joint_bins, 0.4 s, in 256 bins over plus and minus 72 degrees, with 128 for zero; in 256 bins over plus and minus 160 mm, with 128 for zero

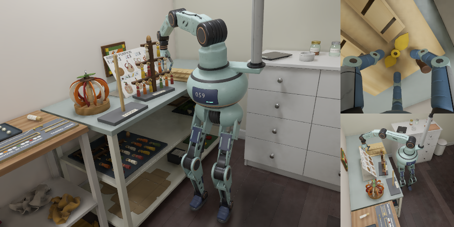R joints 123 78 44 7 62 -54, -403 -577 819, 0 0 -100, 30 -95 0, 59, tips 0 -37 147, 32 19 147, -33 19 147. Torso joints 288. Base. Camera 1178 566 1283, -75 -53 -40, -55 83 -7

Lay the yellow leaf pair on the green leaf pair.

127 134 124 128 125 128 106 128 128 128 128 128 128 128 128 128 128 128 128 128
